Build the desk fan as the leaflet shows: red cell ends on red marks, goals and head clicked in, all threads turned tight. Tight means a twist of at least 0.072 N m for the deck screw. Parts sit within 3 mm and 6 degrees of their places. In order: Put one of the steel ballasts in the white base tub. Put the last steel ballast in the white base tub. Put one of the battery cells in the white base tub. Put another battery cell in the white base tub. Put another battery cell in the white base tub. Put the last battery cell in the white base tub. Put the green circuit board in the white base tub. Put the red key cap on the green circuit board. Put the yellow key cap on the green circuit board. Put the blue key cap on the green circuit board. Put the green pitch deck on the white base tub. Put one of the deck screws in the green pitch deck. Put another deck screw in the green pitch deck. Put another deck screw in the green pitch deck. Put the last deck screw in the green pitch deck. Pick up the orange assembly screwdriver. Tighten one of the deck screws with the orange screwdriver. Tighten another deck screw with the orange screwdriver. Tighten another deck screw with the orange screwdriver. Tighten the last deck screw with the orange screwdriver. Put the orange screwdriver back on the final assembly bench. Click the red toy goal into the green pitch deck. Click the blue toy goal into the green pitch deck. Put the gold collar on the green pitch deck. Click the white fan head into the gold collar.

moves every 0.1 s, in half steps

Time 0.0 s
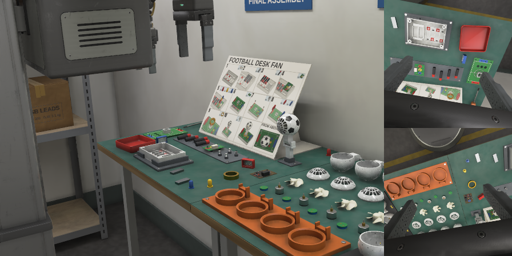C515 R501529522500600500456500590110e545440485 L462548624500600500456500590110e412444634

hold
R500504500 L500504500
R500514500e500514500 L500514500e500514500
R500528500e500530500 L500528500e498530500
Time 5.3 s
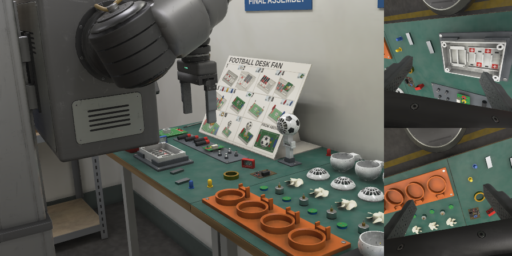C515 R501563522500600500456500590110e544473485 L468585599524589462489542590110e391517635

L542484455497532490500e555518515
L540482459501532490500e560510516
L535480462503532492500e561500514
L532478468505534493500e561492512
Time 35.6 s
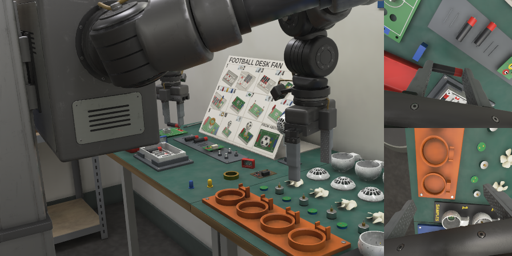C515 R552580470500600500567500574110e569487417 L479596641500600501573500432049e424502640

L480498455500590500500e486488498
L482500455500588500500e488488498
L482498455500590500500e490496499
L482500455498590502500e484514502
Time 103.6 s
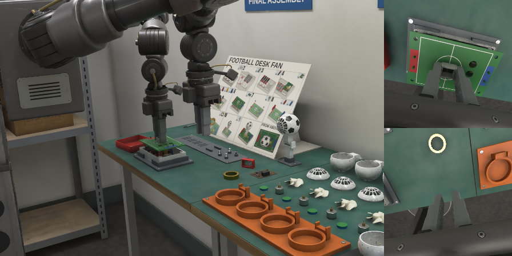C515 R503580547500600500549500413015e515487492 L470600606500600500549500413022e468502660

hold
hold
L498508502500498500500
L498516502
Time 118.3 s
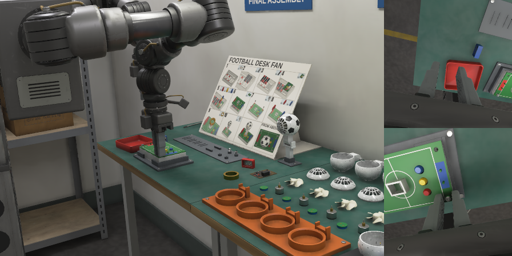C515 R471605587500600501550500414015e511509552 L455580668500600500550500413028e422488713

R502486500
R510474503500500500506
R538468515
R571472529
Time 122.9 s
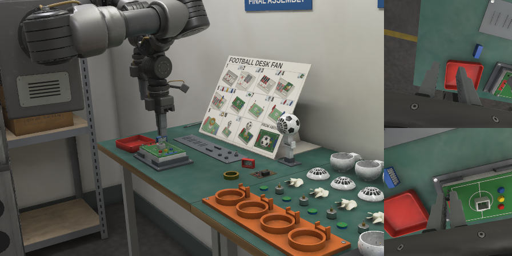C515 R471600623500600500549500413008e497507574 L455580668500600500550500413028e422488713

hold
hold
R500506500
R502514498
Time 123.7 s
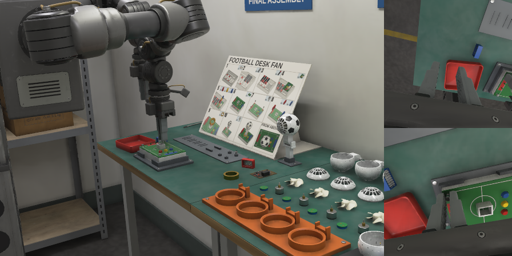C515 R471604623500600500550500413008e497510574 L455580668500600500550500413028e422488713

R500508500
hold
hold
R500500500500500500510
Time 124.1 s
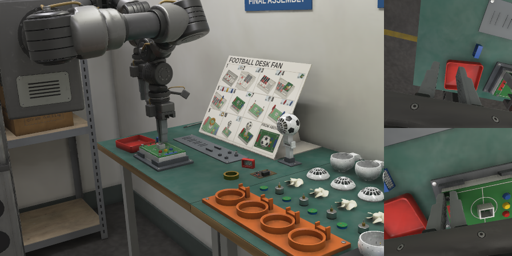C515 R471605623500600500550500413008e497510574 L455580668500600500550500413028e422488713

R500500500500500500507
hold
hold
R502492498
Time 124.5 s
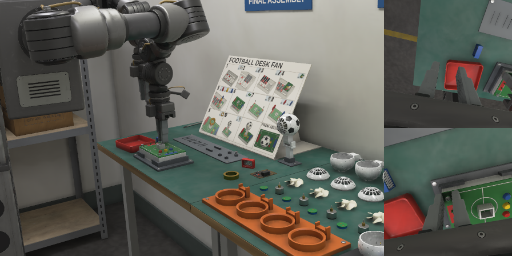C515 R471605623500600500550500413015e497510574 L455580668500600500550500413028e422488713

R504478497
R528470489500500500506
R562470476
R596478462
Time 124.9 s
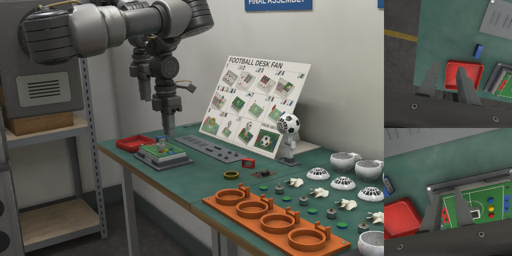C515 R479600620500600500550500413021e500507570 L455580668500600500550500413028e422488713

R619486453
R627494450
R630498448
R629502450
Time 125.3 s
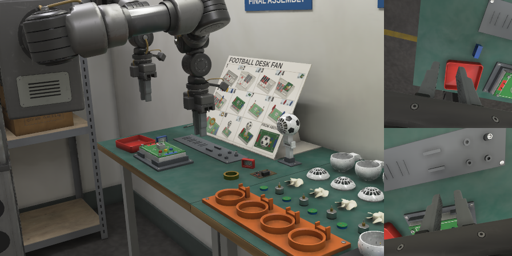C515 R504599610500600500550500414021e509504556 L455580668500600500550500413028e422488713

R625508452e525494449
R610518458
R587528465
R557534477
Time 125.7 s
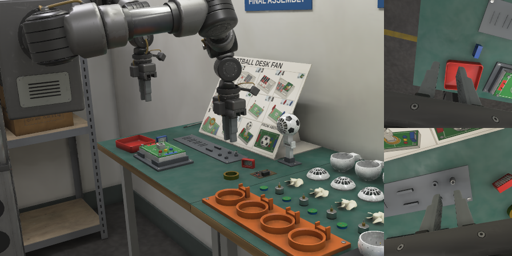C515 R525603601500600500550500414021e513505548 L455580668500600500550500413028e422488713

R530534488
R508524497
R500512500
hold
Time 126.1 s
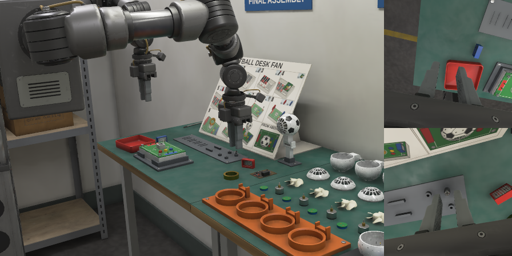C515 R527607601500600500550500414021e513509548 L455580668500600500550500413028e422488713

hold
R498510502500502500500
R500518502
R500522502
R500516502
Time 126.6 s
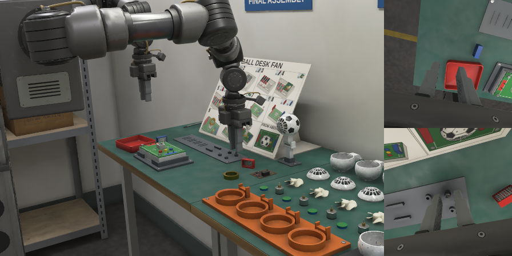C515 R527610601500600500549500413021e513511549 L455580668500600500550500413028e422488713

R498510500
R500504500500500500479
hold
hold
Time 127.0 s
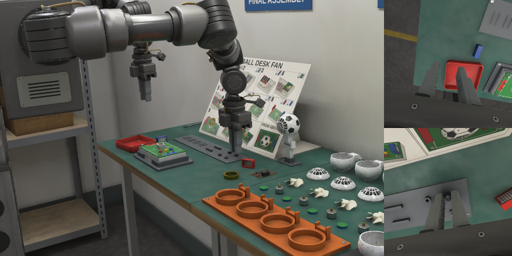C515 R527611601500600500549500413008e512512549 L455580668500600500550500413028e422488713

hold
R500498500
R500486500
R496470499
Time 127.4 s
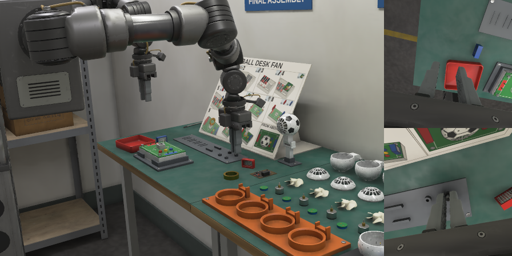C515 R527610601500600500549500413008e513511549 L455580668500600500550500413028e422488713

R482448496
R458436495
R421442490
R385458487500498500500e505466480
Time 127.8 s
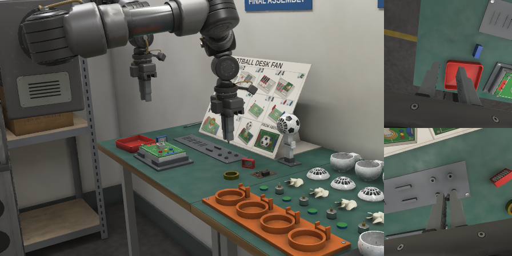C515 R519599600500600500549500413008e514503545 L455580668500600500550500413028e422488713

R369480483e501484494
R369494483e494494511
R387506485
R409510490
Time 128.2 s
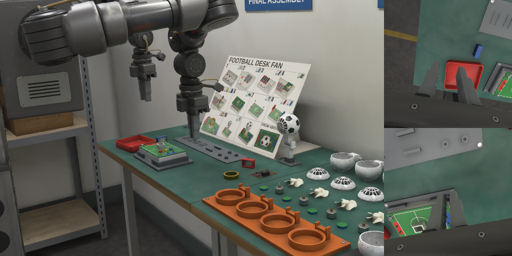C515 R494597597501600500550500413008e513501546 L455580668500600500550500413028e422488713

R442516495
R470520496
R490518497
hold
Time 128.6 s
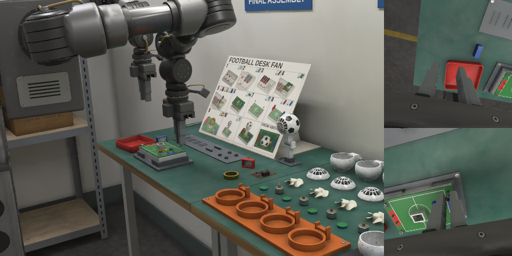C515 R486600596500600500550500413008e512504549 L455580668500600500550500413028e422488713

hold
hold
R500506502
R500512502
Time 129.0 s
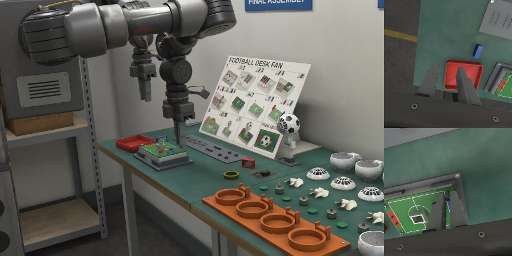C515 R486601597500600500550500413008e512505549 L455580668500600500550500413028e422488713

R500518500
R500516500
R500516500
R500512500
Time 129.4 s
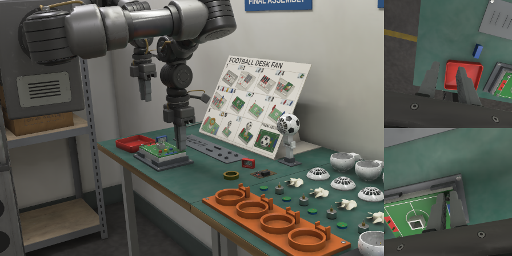C515 R486604597500600500550500413008e512508549 L455580668500600500550500413028e422488713

R500508500
R500504500
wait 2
R500500500500500500510
R500500500500500500507
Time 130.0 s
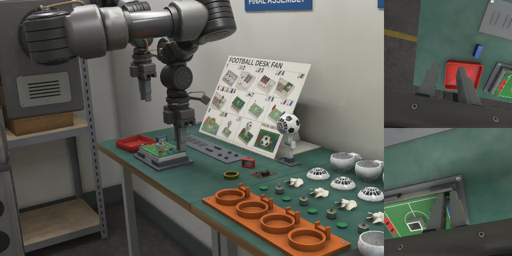C515 R486605596500600500550500413008e512508549 L455580668500600500550500413028e422488713

hold
hold
R500492500 L505500505500500500521
R500480500 L519504512500496500500
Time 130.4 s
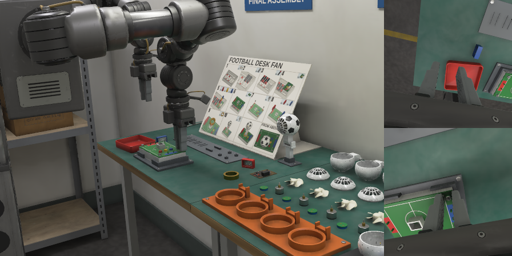C515 R486604597500600500550500413015e512508549 L456580669500600500550500413028e422488713

R500456498504500502535 L531508524500484500500
R500430498509502505500 L544512534500464500500
R501408496517506510500e516436436 L550512537500444500500
R501392492525508513500e522440406 L548512534500430500500
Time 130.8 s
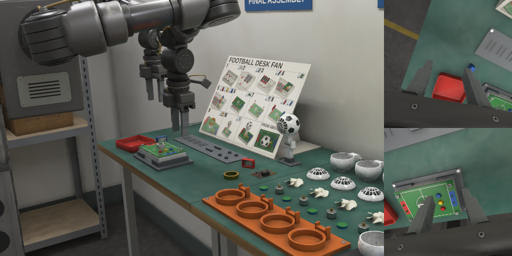C515 R486589596496600508548509413050e514499542 L465583675499600499572500431049e423490713

R504386486532508516500e524448376 L546510532502422500500
R507382481534508519500 L546510532502418498500
R509386477534508519500 L544510532502418498500
R512386473534508519500 L544510534500418498500e515512494
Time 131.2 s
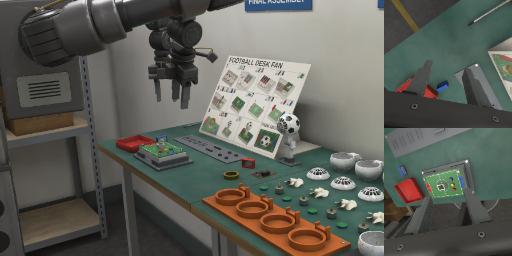C515 R488566592486594532540535415050e518490517 L474585682500600500598500481049e426493712

R512388471534508517500 L546510536500418500500e519510490
R514390472534508517500 L546512534500418500500e521516491
R512404473528508514500 L544510532500418500500e521520491
R511418477521506511500 L544510532500418498500e524504485
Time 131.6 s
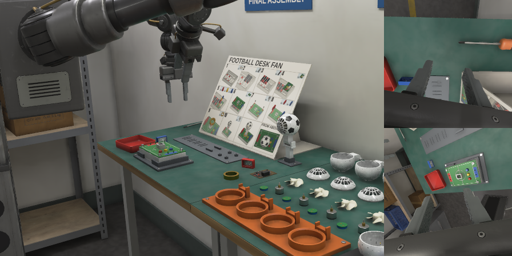C515 R490545586480583552531556423050e515488491 L483587689500600499593501538049e430496710

R506438483513502506500 L544512536502416500500e527500481
R506458489 L546512536502418500500e529510482
R503476494502500502500 L544512534500418500500e526518483
R502488498 L546512534500418498500
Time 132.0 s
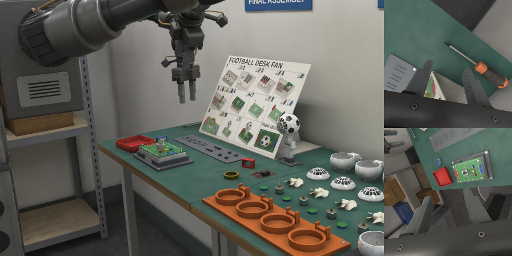C515 R491537584478580556530560426050e512486483 L491589695500600500563501578049e436498707

L544514534500418498500
L546514534502418500500
L544516534502418500500
L540518531500420500500e539522467
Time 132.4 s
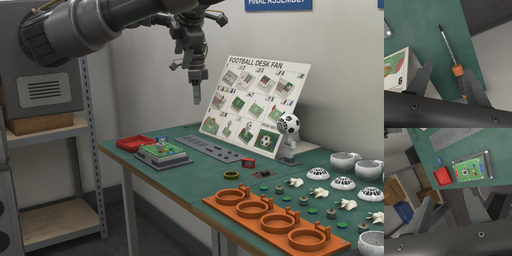C515 R491537584478580556529560425050e512486483 L501592703499600500503500600049e443504701

L539522529500424498500e537520464
L537522527502434498500e539524463
L531530524502444500500
L528538520500458500500
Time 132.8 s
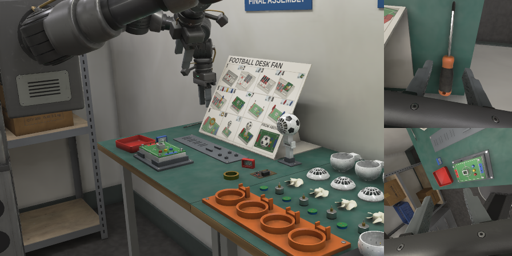C515 R491537584478580556529560425050e512485483 L508598708499600500460500591049e451509693

L520542515500472500500
L513536510500486498500
L503524504
hold
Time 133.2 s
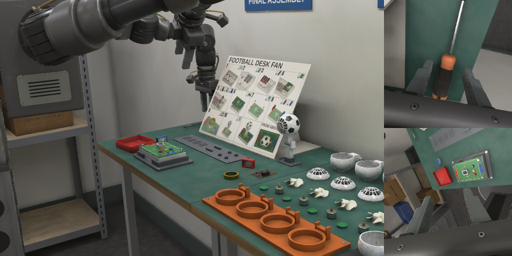C515 R491537584478580556529560425050e512485483 L510604709500600500451500587049e455517687

hold
hold
hold
L502514500
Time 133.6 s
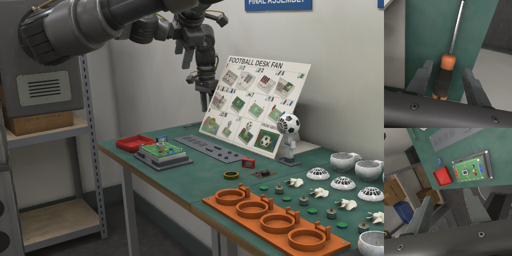C515 R491537584478580556529560425050e512485483 L510604709500600500451500587049e455517687

L500528500
L498540498
L500540500502498500500e506530489
L500536500e506528487
